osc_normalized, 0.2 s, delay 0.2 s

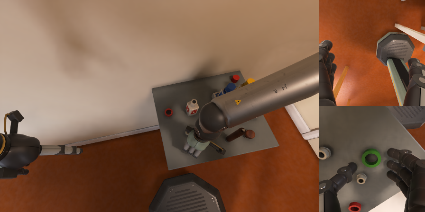R 393 -74 40, 1 1 -100, -70 72 0, 52, tips 0 -36 145, 23 35 146, 0 34 147, -23 34 146. L 411 381 277, 0 0 -100, 0 -100 0, 126, tips 0 76 145, 23 -74 147, 0 -74 147, -23 -74 147. Base. Camera 295 65 707, 41 -4 -91, -22 -97 -6

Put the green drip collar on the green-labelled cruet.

[0.006, -0.010, -0.073, 0.000, 0.000, 0.000, 0.29, 0.000, 0.031, -0.001, 0.000, -0.028, 0.000, 0.000, -0.033, 0.000, 0.000, -0.034, 0.000, 0.000, 0.000, 0.000, 0.000, 0.000, 0.000, -1.00, 0.000, 0.000, 0.000, 0.000, 0.000, 0.000, 0.000, 0.000, 0.000, 0.000, 0.000, 0.000, 0.000, 0.000, 0.000]
